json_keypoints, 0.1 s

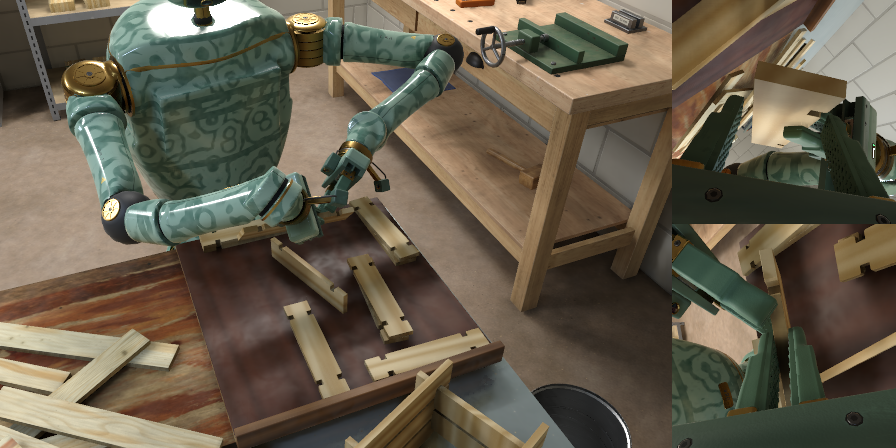R 507 2 162, -41 60 -69, 79 -15 -60, 9. L 488 33 150, 49 -80 -34, 62 5 79, 61. Base. Camera 1300 -458 856, -67 42 -61, 54 84 0
{"right": {"points": [556.4, -69.5, 244.3, 495.6, 4.3, 170.3, 518.7, -0.1, 152.8]}, "left": {"points": [429.5, 129.3, 190.7, 513.4, 34.8, 181.9, 463.5, 31.2, 118.3]}, "base": [0.0, 0.0, 0.000]}

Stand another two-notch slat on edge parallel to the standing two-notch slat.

{"right": {"points": [556.3, -69.2, 244.7, 499.2, 3.8, 167.8, 515.0, 0.8, 155.8]}, "left": {"points": [429.0, 129.2, 191.2, 513.0, 34.9, 182.3, 463.1, 31.2, 118.7]}}
